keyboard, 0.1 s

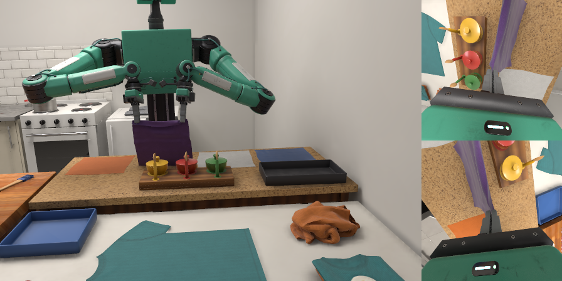R -316 287 1505, 9 96 -26, -9 -26 -96, 2. L -125 287 1490, -8 97 -24, 8 25 96, 2. Base. Camera 503, -1 25 97, 100 3 0

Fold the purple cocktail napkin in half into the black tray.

R> d5 r13 s3 k1 x1 L> d5 r13 s4 k1 x2
